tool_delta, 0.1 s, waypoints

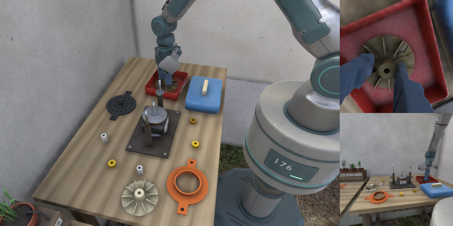R -8 587 812, 5 100 -8, 52 -9 -85, 38. Base. Camera 620, 0 69 72, 100 0 0

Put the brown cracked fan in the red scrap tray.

R500501501500500501500 B500500500
